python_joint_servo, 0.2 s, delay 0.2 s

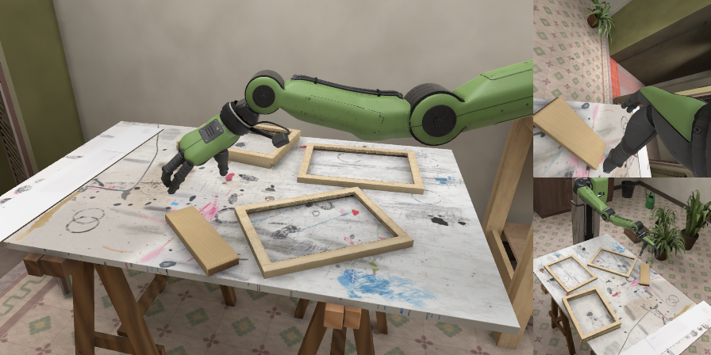R joints 65 -10 37 -56 -50, 798 -45 170, 37 -34 -87, 68 73 0, 96, tips 15 -9 124, 24 103 125, 7 103 126, -10 40 66. Torso joints 647. Camera 488 610 546, 22 -86 -47, -97 -25 0
arm.servo_j([1.133, -0.181, 0.646, -0.979, -0.865])
arm.gripper.move(0.096)
arm.move_thumb(0.015, -0.009, 0.124)
arm.move_index(0.024, 0.103, 0.125)
arm.move_middle(0.007, 0.103, 0.126)
arm.move_ring(-0.010, 0.040, 0.066)
torso.move(0.647)

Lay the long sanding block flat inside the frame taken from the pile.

arm.servo_j([1.134, -0.181, 0.655, -0.989, -0.865])
arm.move_middle(0.007, 0.103, 0.125)
torso.move(0.611)
